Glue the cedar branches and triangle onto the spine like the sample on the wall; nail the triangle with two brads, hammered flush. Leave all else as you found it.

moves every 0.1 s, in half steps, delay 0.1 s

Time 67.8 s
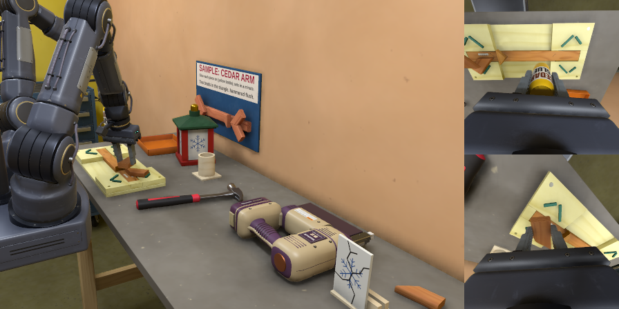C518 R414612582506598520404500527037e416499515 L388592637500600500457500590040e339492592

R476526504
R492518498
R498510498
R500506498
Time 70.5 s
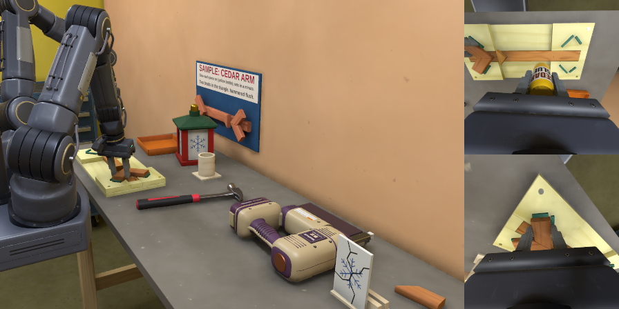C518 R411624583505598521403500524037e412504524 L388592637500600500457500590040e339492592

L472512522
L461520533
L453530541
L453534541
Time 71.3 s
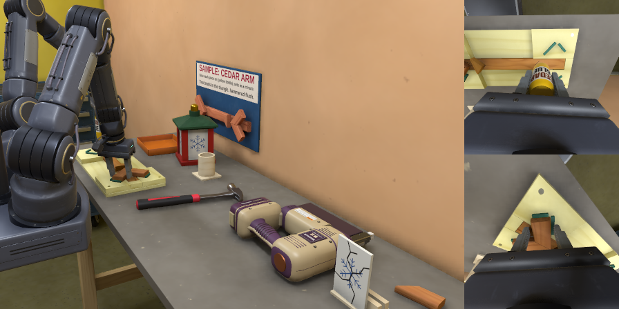C518 R411625583505598520403500524050e412504524 L377603649500600500457500590040e342495599

R508460484500504502500 L496510502
R521452466498508502506 L492502508
R541464439498514502500 L492496512
R557482415498520504500 L490496514
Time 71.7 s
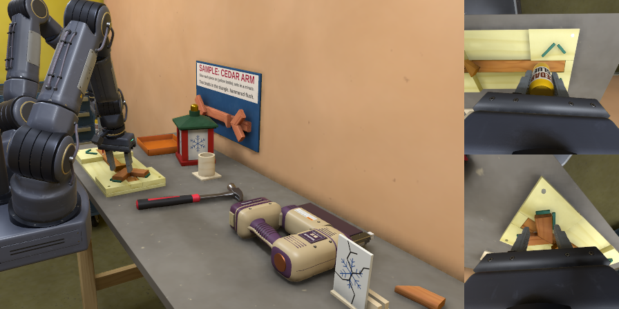C518 R412618580505598520404499526050e414500518 L376607650500600500457500590040e343496601

R563494403498524506500 L490498514
R565496401498524506500 L490498514
R565496401498524504500 L490498514
R563496403498524504500 L490496512
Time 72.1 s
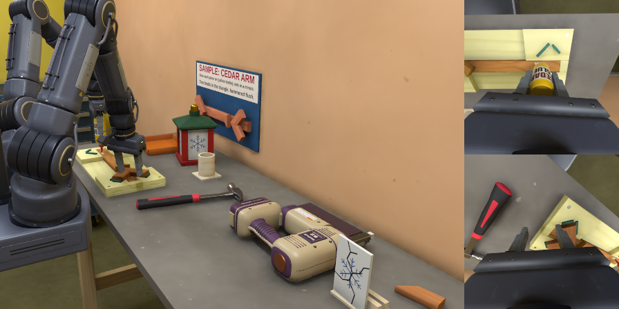C518 R425615562504598518409496541056e421495505 L374606653500600500457500590040e343497602

R561496403496524504500 L494488506
R563496401496524504500 L498476502
R563496403498524504500 L498460506
R565496401498524504500 L492450518
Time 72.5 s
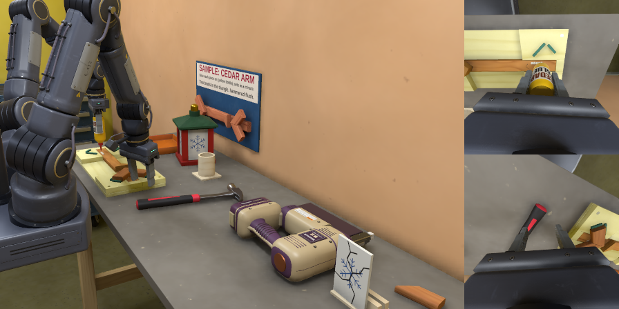C518 R438614543504599515417495556056e426492490 L373604655500600500457500590040e343497602

R563496403496524504500 L483452544
R563496403496524504500 L475460568
R565496401496524504500 L473470574
R563496403496522502500 L477476562
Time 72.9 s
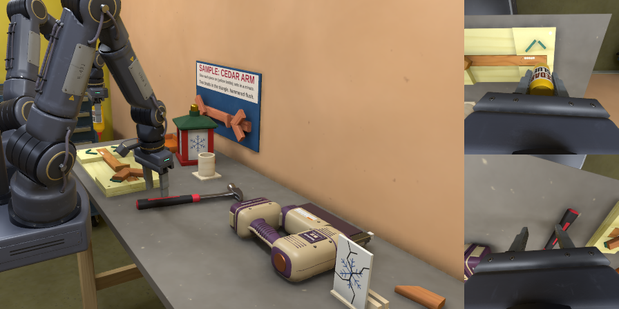C518 R452614523503599513429493570056e430491475 L370595664500600500457500590040e342497602

R565494401498524502500 L483482544
R561496405498524502500 L490488524
R565496401496524502500 L494494510
R565496403496524504500
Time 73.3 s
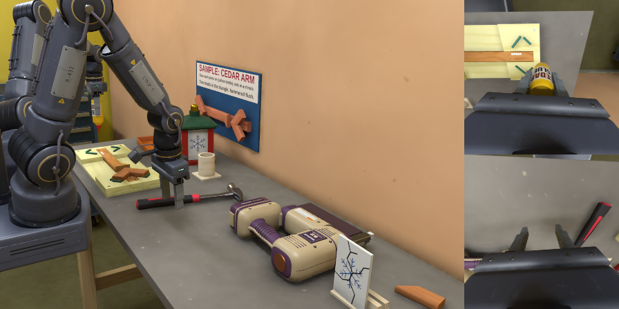C518 R465613503503599511441493581056e430492464 L366592674500600500457500590040e343500607

R563496405496524504500
R563496403498524502500
R563496401496524502500
R565496401496524502500
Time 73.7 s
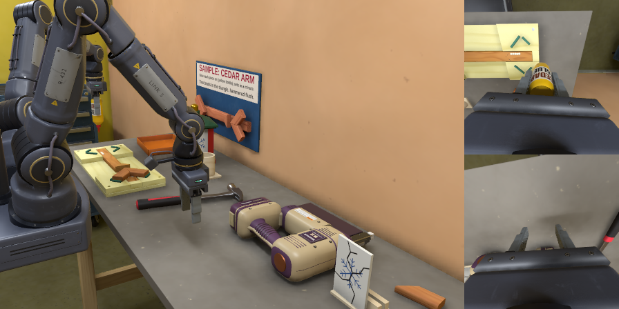C518 R479612484502600509456493590056e432493459 L366592674500600500457500590040e343500607

R565496403496524502500
R563496405498524502500
R561496405498524502500
R563496403496524500500
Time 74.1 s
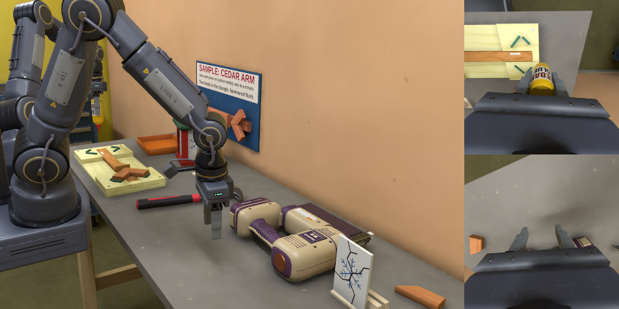C518 R492612464501600506472494596056e438496457 L366592674500600500457500590040e343500607

R565496401496524500500
R563496403496524500500
R563496401496524502500
R563496403496524502500
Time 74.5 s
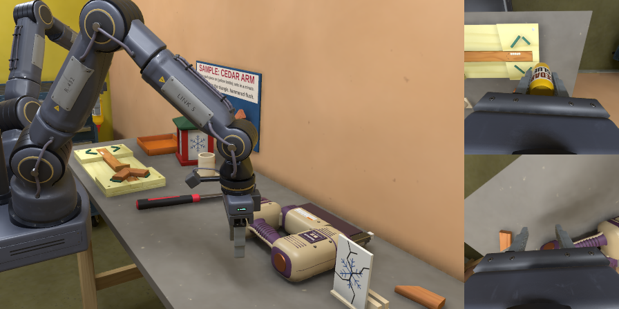C518 R506611444501600504489496599056e446502455 L366592674500600500457500590040e343500607

R561496405496524500500
R561496407496524500500
R551504419498520500500
R541512437498516500500
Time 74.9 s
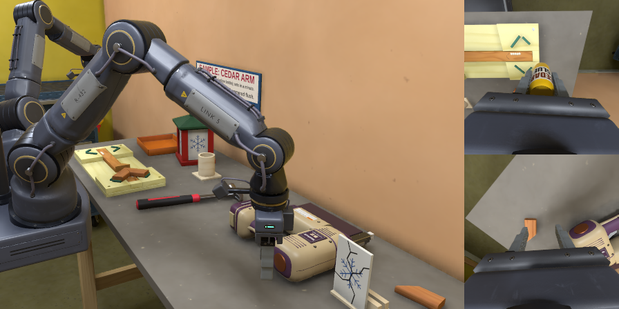C518 R519610424500600501507499600056e457513451 L366592674500600500457500590040e343500607

R523520462
R508522484
R500516498
hold
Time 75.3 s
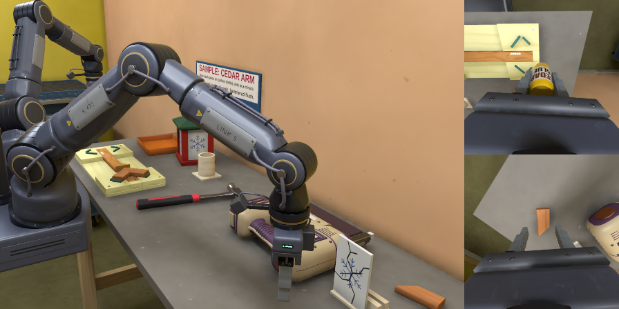C518 R525614416500600500514500599056e463521448 L366592674500600500457500590040e343500607

hold
hold
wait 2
L498498500
L496498502
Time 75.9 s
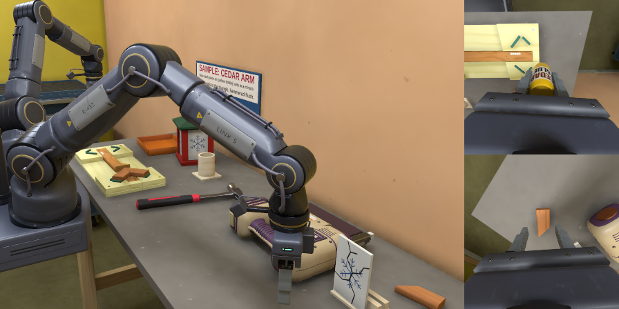C518 R525615416500600500513500599056e463521448 L366592674500600500457500590040e343500607

hold
hold
hold
R498508500500502500500
R498520500
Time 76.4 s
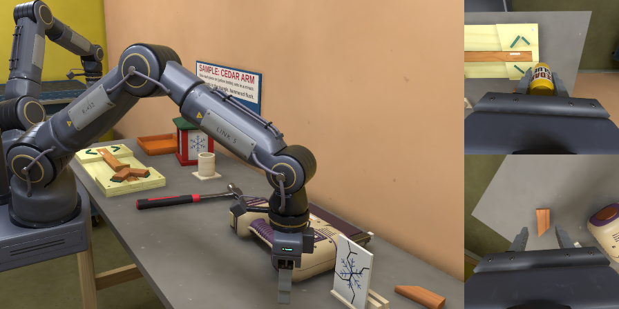C518 R525615416500600500513500599056e463521448 L366592674500600500457500590040e343500607

R498540500500502500500
R498554502500504500500
R498560502
R498554500
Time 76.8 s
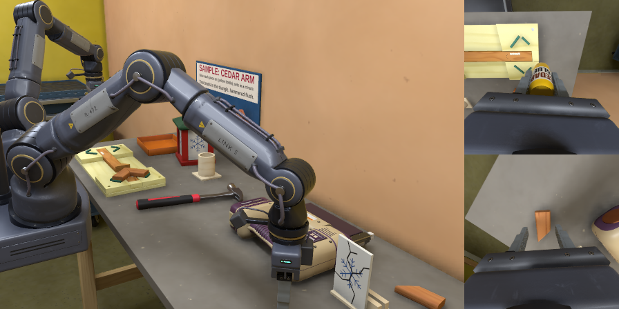C518 R525622416500600500516500599056e465524448 L366592674500600500457500590040e343500607

R496542500
R498528500
R498512500
hold
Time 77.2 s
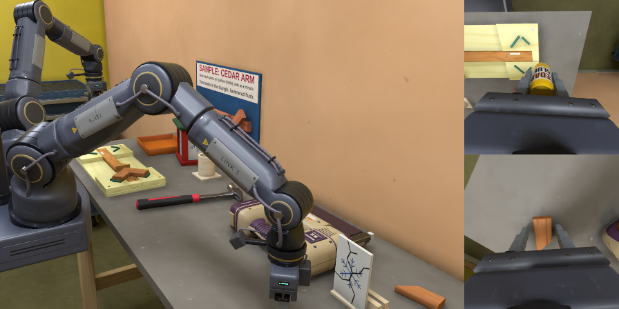C518 R525632416500600500516500599056e468529447 L366592674500600500457500590040e343500607

hold
R498498498500500500475
hold
hold
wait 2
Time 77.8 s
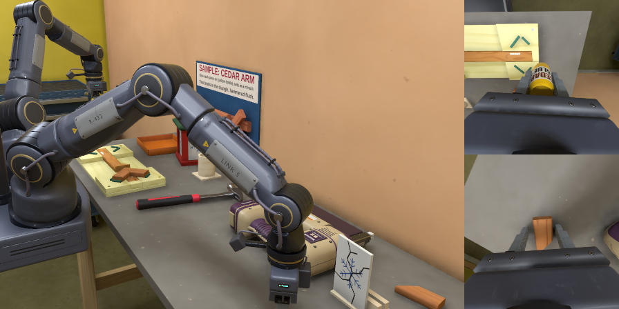C518 R525632416500600500516500599056e468529447 L366592674500600500457500590040e343500607

hold
hold
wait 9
R498488500
R498476502
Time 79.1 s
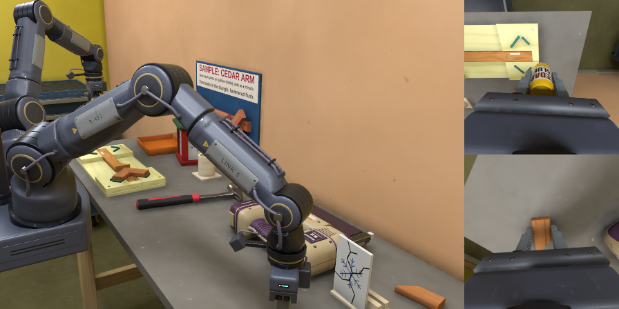C518 R525632416500600500516500599037e468529447 L366592674500600500457500590040e343500607

R492454508
R484442522
R463454551500502500500
R445476579
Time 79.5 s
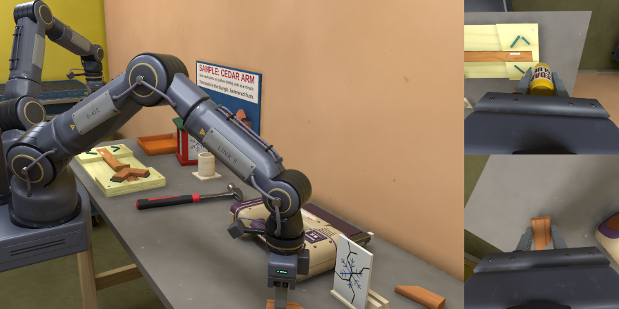C518 R524625418500600500516500599037e465524449 L366592674500600500457500590040e343500607

R435490595
R433492597
R435494595
R433496597500502500500
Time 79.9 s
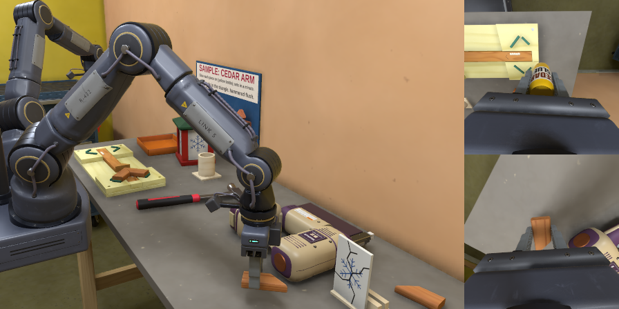C518 R512621436500600500517500599037e457511456 L366592674500600500457500590040e343500607

R433496597
R433494595
R435494593
R435494593502502502500
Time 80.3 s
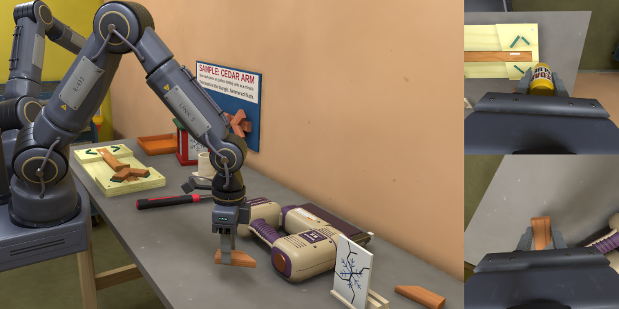C518 R498620456501600499518501598037e448502463 L366592674500600500457500590040e343500607

R435494595
R433494597
R433496597
R435496595
